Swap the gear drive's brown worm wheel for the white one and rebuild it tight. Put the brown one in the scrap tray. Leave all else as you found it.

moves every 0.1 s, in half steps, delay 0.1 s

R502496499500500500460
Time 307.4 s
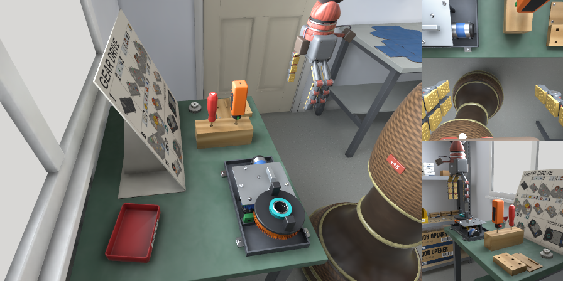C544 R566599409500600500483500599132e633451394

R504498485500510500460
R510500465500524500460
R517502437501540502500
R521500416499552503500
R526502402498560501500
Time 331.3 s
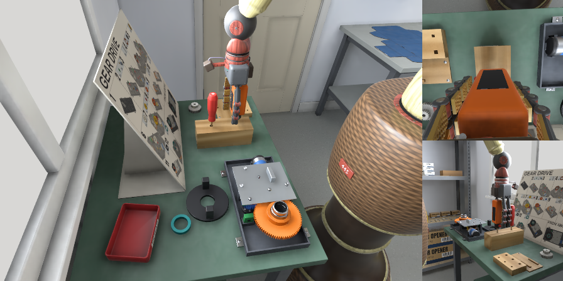C544 R520624422500600500513500401065e576468403

hold
hold
hold
hold
hold
R502486499502500499509
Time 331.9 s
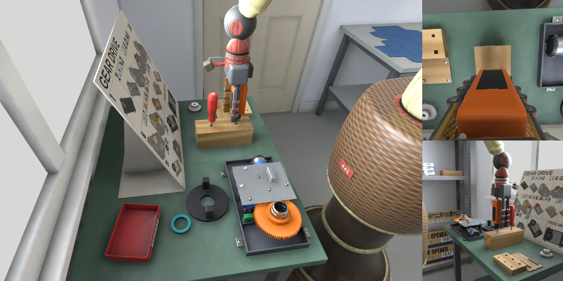C544 R520624422500600499513499401044e576468403

R502474499
R505468498
R512472497
R522484499
R528494498500500500460
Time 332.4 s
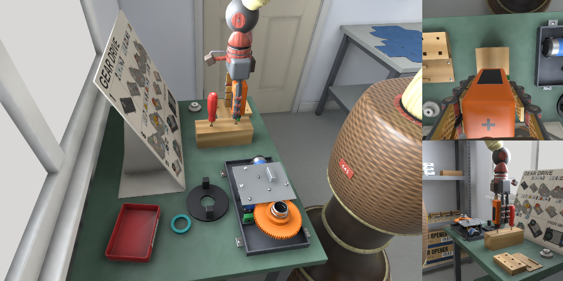C544 R521619421500600500513500401053e578465402

R523500498499500498460
R510500498500500500460
hold
hold
R502496499500500500460
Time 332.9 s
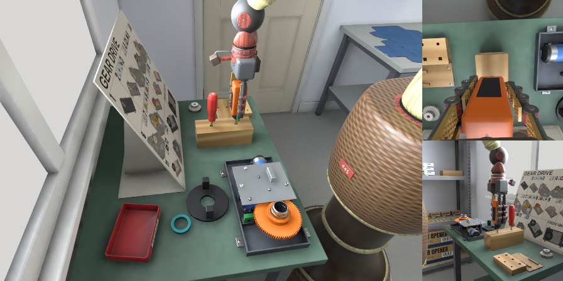C544 R524619421501600500513500401045e580464402

R504496498500500500460
R504496498500500500490
R504496498500500500490
R502496499499500498490
hold
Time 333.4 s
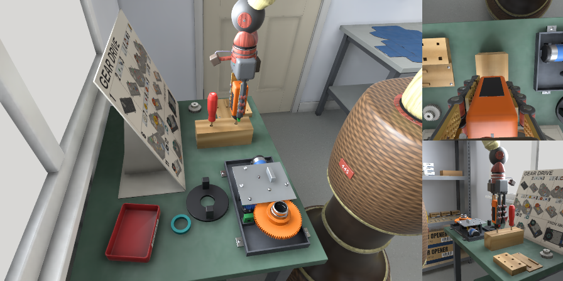C544 R524619421500600500513500401041e580464402

hold
hold
hold
R504470498501500502500
R504442498
R504414498
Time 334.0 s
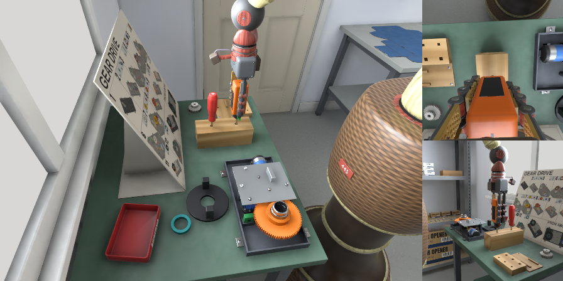C544 R524617422500600500513500401041e581464401

R503406497
R503416492
R506436484500496500500
R515462467500492500500
R524476447500486500500
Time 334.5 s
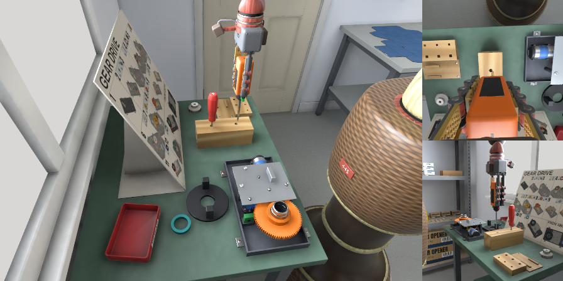C544 R526598419500600500515500401041e593453397

R537486422500482500500
R544486405498476501500
R550488398497474499500
R549488396497474499500
R547488397499474498500
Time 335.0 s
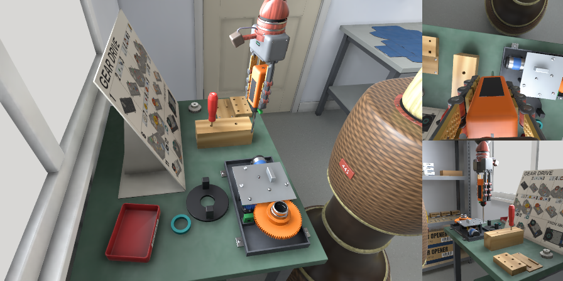C544 R535595398500600501533501406041e602448387

R547488397497474499500
R549490396497474499500
R550494398497474499500
R545504402497476499500
R541516411497478499500
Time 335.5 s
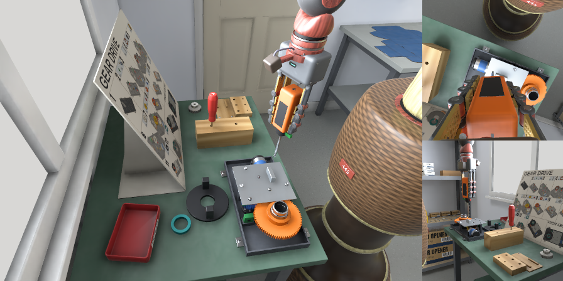C544 R547594371500600501554501416041e613445378

R533524432497482499500
R523524454497488499500
R512514479
R506502495
R503496501498500501500
